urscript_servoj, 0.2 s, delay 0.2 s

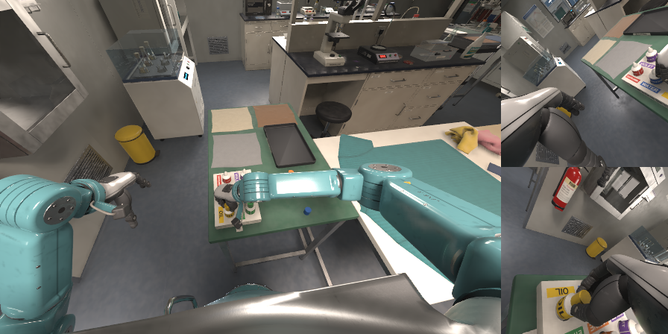R joints 61 22 -89 106 31 -58 45, 402 31 886, 0 1 -100, 68 73 1, 14, tips 14 30 124, 20 60 125, 4 59 125. L joints 13 26 -3 144 22 -110 24, 378 254 1020, 0 0 -100, -100 0 0, 96, tips 15 12 123, 21 -106 124, 4 -106 125. Torso joints 373. Base. Head -8 50. Camera 122 -11 1425, 64 -9 -76, -14 -99 0
servoj([1.0574, 0.3923, -1.5559, 1.8423, 0.5451, -1.0131, 0.7864]) # right
rq_move(217) # right
set_thumb([0.014, 0.030, 0.124]) # right
set_index([0.020, 0.060, 0.125]) # right
set_middle([0.004, 0.059, 0.125]) # right
servoj([0.2233, 0.4476, -0.0600, 2.5127, 0.3821, -1.9219, 0.4189]) # left
rq_move(0) # left
set_thumb([0.015, 0.012, 0.123]) # left
set_index([0.021, -0.106, 0.124]) # left
set_middle([0.004, -0.106, 0.125]) # left
set_torso([0.373])
set_base([0.000, 0.000, 0.0000])
set_head([-0.1388, 0.8720])

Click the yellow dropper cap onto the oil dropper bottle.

servoj([1.0426, 0.3862, -1.5647, 1.8155, 0.5337, -0.9970, 0.7835]) # right
rq_move(255) # right
set_thumb([0.018, 0.057, 0.114]) # right
set_index([0.020, 0.043, 0.118]) # right
set_middle([0.005, 0.052, 0.122]) # right
servoj([0.2268, 0.4476, -0.0592, 2.5080, 0.3844, -1.9217, 0.4176]) # left
set_head([-0.1412, 0.8718])
